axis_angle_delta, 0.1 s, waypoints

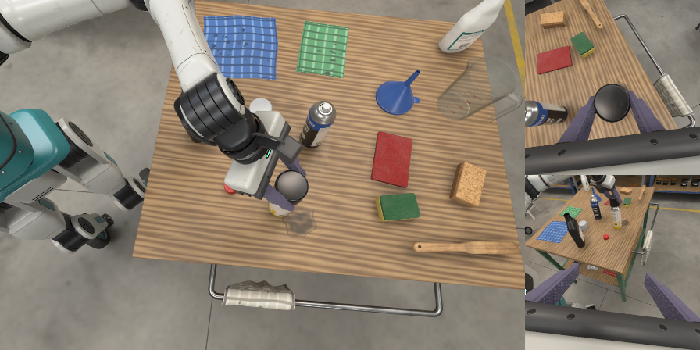R 344 -31 1220, 21 72 -66, 85 -47 -24, 128. L 571 516 1057, 45 25 -86, 47 -88 -1, 61. Camera 616 382 1566, -20 20 -96, 65 76 3

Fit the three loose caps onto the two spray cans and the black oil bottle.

right position: -0.1 0.0 0.0
left position: 0.2 -0.1 -3.0; rotation: -0.13 -0.17 -0.98 1.1; gripper: 5.3
